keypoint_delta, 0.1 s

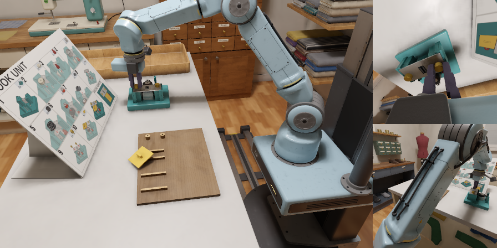R -178 454 869, 0 100 0, -99 0 13, 15. Camera 542, -2 59 81, 100 3 0

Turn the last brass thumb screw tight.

R499500497490500489510500511
